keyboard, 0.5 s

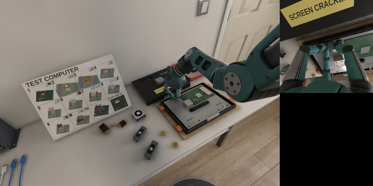R 118 515 516, 0 100 0, 94 0 -34, 7, tips 0 -10 150, 11 7 150, -11 6 151. Base. Camera 559, -9 67 74, 99 13 0

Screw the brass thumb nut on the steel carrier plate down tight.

> f1 e33 z14 thumb 0 3 -3 index -3 -1 -4 middle 3 -2 -4
